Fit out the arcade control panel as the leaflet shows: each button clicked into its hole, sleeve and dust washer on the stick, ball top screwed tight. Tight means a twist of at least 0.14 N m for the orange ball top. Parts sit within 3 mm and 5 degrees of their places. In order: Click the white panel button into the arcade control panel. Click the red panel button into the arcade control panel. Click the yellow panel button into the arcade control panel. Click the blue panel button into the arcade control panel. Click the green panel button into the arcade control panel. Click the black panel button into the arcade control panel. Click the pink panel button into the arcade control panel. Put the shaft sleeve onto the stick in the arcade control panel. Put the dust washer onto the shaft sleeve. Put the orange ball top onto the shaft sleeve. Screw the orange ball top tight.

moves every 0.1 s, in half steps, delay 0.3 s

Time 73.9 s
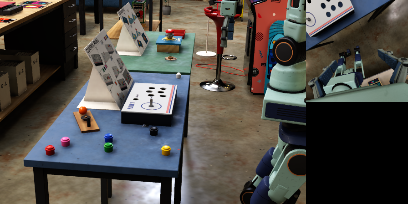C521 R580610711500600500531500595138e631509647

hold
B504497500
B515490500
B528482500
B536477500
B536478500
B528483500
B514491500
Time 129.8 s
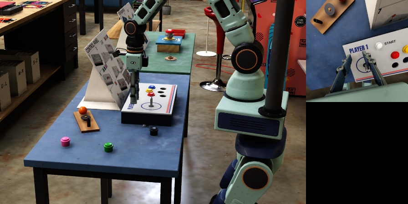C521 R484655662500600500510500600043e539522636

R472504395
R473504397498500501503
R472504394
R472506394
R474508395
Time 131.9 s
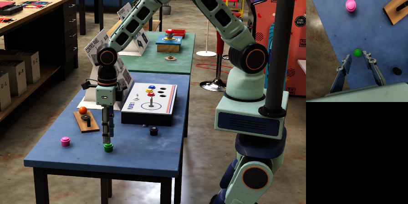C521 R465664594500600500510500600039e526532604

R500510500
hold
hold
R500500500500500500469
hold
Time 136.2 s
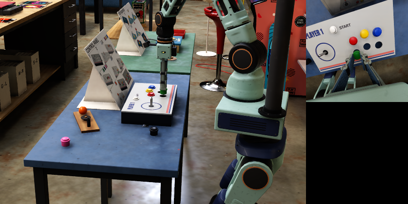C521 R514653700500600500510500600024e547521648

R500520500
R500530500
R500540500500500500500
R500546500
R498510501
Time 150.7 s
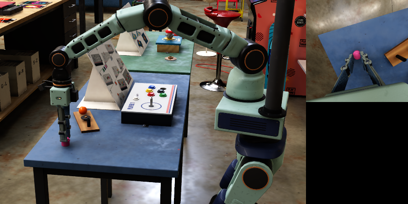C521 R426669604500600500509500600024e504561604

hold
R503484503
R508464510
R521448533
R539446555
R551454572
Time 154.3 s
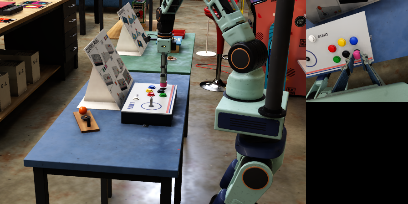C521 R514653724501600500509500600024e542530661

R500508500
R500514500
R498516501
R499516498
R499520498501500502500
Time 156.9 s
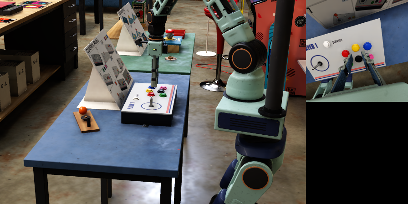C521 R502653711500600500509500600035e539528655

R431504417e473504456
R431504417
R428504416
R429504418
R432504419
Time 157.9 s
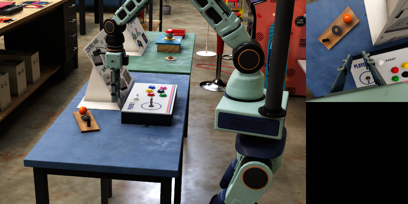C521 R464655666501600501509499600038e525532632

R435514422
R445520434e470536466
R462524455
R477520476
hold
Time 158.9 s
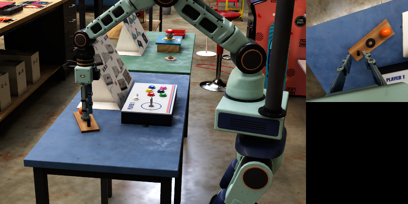C521 R441661639500600500509500600041e512545619

R505520509
R501528504
R500528500
R500524500
R500516500
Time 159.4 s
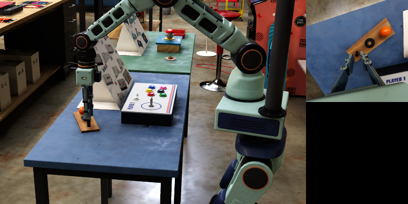C521 R442664641500600500509500600025e512546620

hold
hold
R500500500501500502475
R500500500
hold
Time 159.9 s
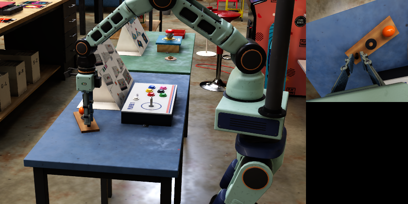C521 R442668641500600500509500600025e510548621

hold
hold
hold
R500482500
R502462499
R514452504
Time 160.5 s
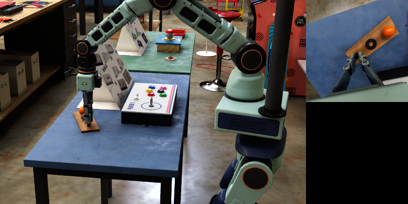C521 R442668641500600500509500600012e510548620

R530450513499500498500
R555450528
R581456541
R593462546
R595466547
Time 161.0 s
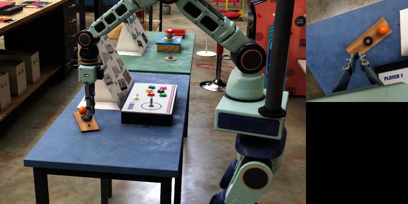C521 R445659642500600500509500600012e515541621

R595470545
R597472546
R600474547
R598476548
R595480547501500497500
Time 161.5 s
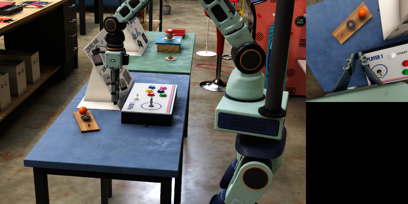C521 R469649653499600500509500600012e533525625

R592488544
R570502534
R541514522
R518512511
hold
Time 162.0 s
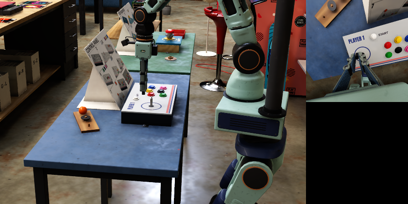C521 R496643665499600500509500600012e551516629

R500500500
hold
hold
hold
R499508503
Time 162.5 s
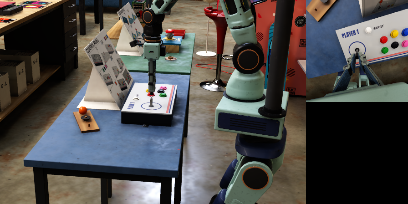C521 R502645668500600500509500600012e553515630

R499516503
R499518503
R500516500
R500516500
R500514500e488504495
R500510500
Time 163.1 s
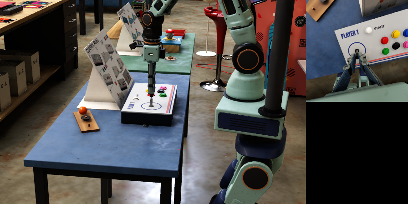C521 R502648669501600500509500600012e551516631

hold
hold
hold
R500506500
R500516500
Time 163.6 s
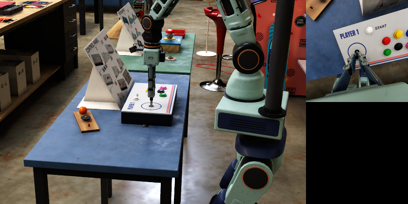C521 R502651669500600500509500600012e548517631

R500524500
R500526500
R500522500
R500516500501500502511
R500508500
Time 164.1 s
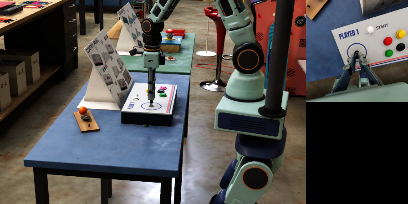C521 R502654669500600500509500600012e546518632

hold
hold
hold
hold
R500480500500500500505
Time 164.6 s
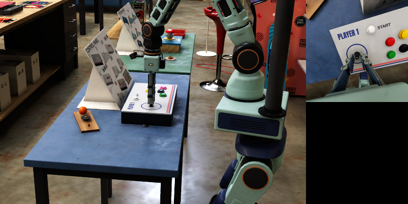C521 R502657669500600500509500600024e544520633

R497458499500500500511
R484446497
R464450493499500498506
R432474484
R404500477500500500507
R393516474
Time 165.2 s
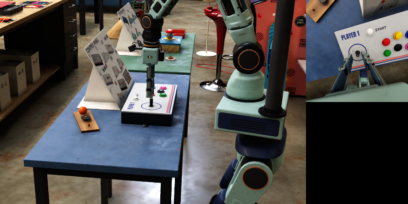C521 R499648668499600500510500600036e548517631

R393520476500500500507
R393522476
R393522476499500503506
R393524474
R398526477499500503503
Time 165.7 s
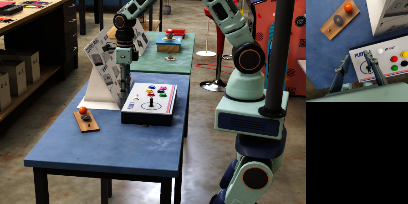C521 R473649663501600500510500600052e534524629

R398530477e434568490
R405534480e440570490
R430536485e455558498
R460532492e473538502
R482518497
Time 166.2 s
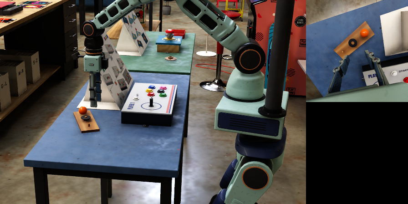C521 R444656656501600500510500600060e515541627

R496506499
hold
hold
R501510502500500500491
R499520504
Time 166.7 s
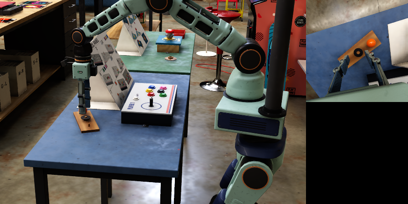C521 R436662655500600500510500600060e508551627

R500528506
R502532506
R501528504
R501520502
R500510500
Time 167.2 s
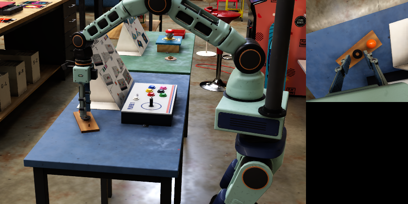C521 R436666656500600500510500600051e507553628

R500504500
hold
R500500500500500500460
R500498500500500500460
R500498500500500500460
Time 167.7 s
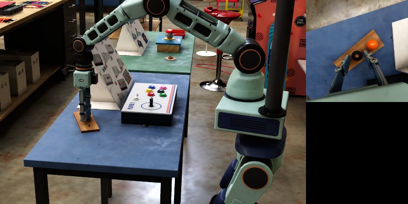C521 R436670656500600500509500600051e506555628

R501500502500500500460
hold
R500500500
hold
hold
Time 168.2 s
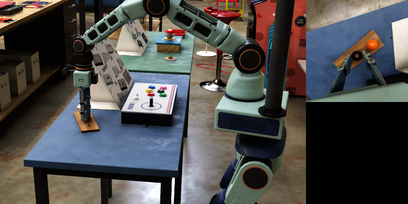C521 R436670656500600500509500600039e506555629

hold
R500482500
R500460500
R500434500
R500418500
R500402500
R502392499
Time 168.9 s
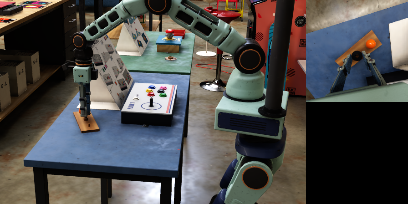C521 R436664656500600500510500600039e507553628

R507390502
R518396505
R541408510
R568422514
R588442518
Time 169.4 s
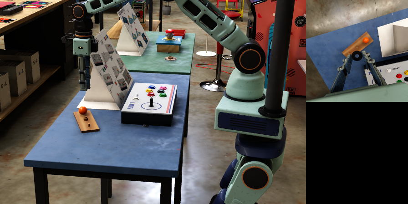C521 R437636656500600500510500600039e515541628

R601462520
R605472520501500497500e581446490
R606474522
R605474520
R605474525
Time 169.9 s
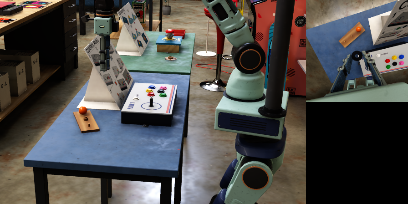C521 R459619660499600500510500600039e534525627

R607476524
R606486522
R590520519
R571558517
R542590512
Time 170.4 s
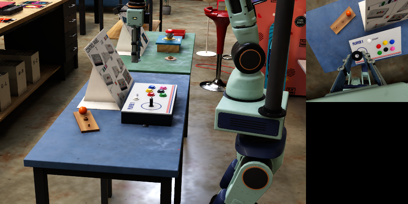C521 R489613666499600500510500600039e558513627

R516606505
R502610499
R500604500
R500582500
R500556500
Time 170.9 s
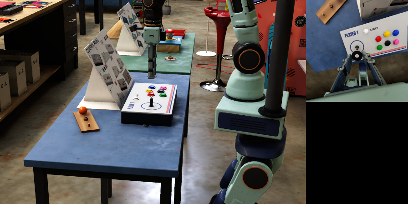C521 R502633669501600499510501600039e562512628

R500528500
hold
hold
hold
hold
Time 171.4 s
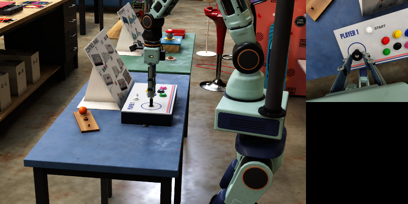C521 R502649669500600500510500600039e549517631

R500508500
R500516500
R498518501
R498516501
R499516498
R499514498
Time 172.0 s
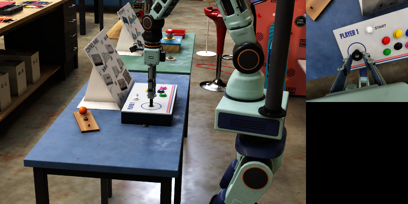C521 R502651669500600500510500600039e548517631

R500508500
hold
hold
hold
R500512500
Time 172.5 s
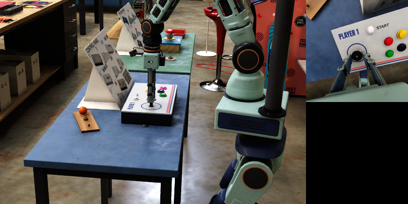C521 R502655669500600500510500600039e545519632

R500524500
R500528500
R500524500501500502511
R500514500e487506498
R500506500e492504494
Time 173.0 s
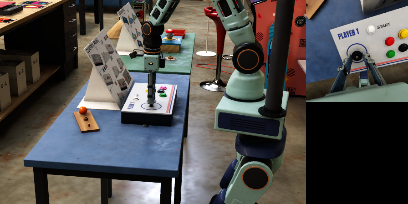C521 R502657669500600500510500600039e543520633

Re499502498
hold
hold
hold
R500480500500488500500
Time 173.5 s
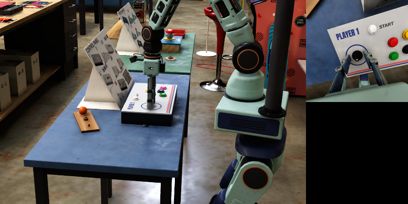C521 R502661669500600500510500600050e540521633

R500460500500478500500
R496444501500474500500
R485440501500472500503
R453454498500472500500
R419474497499474498500
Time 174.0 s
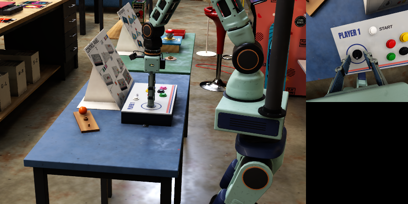C521 R502656669499600500501500600050e544519632

R398494497499474498500
R394504497500474500500
R396510498501474502500
R398514497501474502500
R396518498501474502503
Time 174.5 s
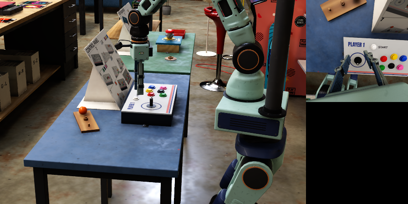C521 R486646669500600500476500597053e542520632

R396518498499474503500
R398518502499474503500
R396518504501472502500
R401522505501472502500e439576514
R410528508499474504500e446578514
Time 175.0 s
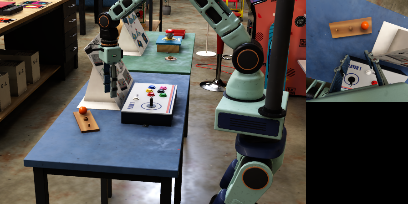C521 R457650668501600500452501588056e523534636

R437532508499474504500e463562514
R466532507501476502500e479540513
R486520502501486504500
hold
R500500500501500502500
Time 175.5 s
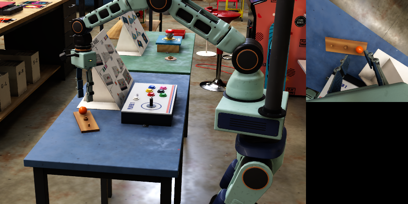C521 R433657670501600500431501572056e508555640

hold
hold
R501510502500500500490
R499518503
R499526503
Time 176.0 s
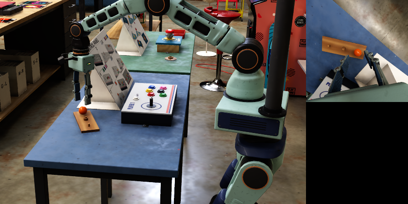C521 R431659670500600500427500568056e507557641

R499530503
R501530502
R500528500
R500526500
R498520501
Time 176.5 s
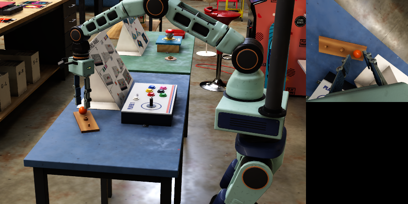C521 R431664671500600500427500568046e505559642

R500510500
hold
hold
R500500500500500500460
R500500500500500500460
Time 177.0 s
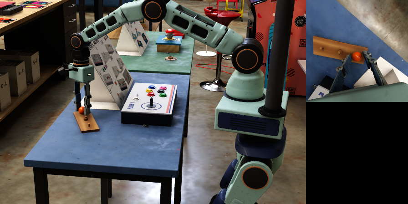C521 R431670671500600500426500568046e504562642

R500500500500500500460
R500500500500500500464
hold
hold
hold
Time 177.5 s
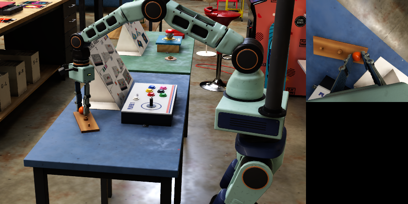C521 R431670671500600500426500568034e504562642

hold
R500484500500494500500
R502468499500486500500
R517456501500478500500
R536452501500474500500
R561454499500474500500
R581458497500472500500
